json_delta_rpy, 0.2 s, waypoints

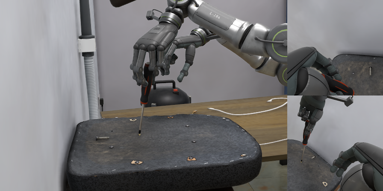R 829 -82 374, 27 41 -87, 70 54 47, 44, tips 18 24 148, 28 86 149, 8 86 149, -12 48 79, -26 47 71. L 877 173 407, 9 6 -99, -49 -87 -9, 20, tips 15 -36 147, 28 -73 148, 7 -76 149, -12 -51 67, -26 -50 61. Camera 677 1450 672, 16 -96 -23, -99 -15 -4

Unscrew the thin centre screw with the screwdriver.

{"right": {"position": {"x": 0.2, "y": -0.1, "z": -0.2}, "thumb": {"thumb_x": -0.1, "thumb_y": -0.2, "thumb_z": 0.0}, "middle": {"middle_x": 0.0, "middle_y": 0.6, "middle_z": -0.7}, "ring": {"ring_x": 0.0, "ring_y": 0.1, "ring_z": -0.7}, "little": {"little_x": 0.2, "little_y": 0.0, "little_z": 0.0}}, "left": {"position": {"x": -3.4, "y": -5.7, "z": -4.5}, "rotation": {"roll": 0.1, "pitch": 0.3, "yaw": 10.5}, "grip": 0.05, "thumb": {"thumb_x": 7.4, "thumb_y": -23.9, "thumb_z": -8.0}, "index": {"index_x": -1.6, "index_y": 7.6, "index_z": -2.4}, "middle": {"middle_x": -0.7, "middle_y": 14.8, "middle_z": -6.0}, "ring": {"ring_x": -0.2, "ring_y": -0.4, "ring_z": 0.1}, "little": {"little_x": 0.6, "little_y": 0.4, "little_z": 0.3}}}
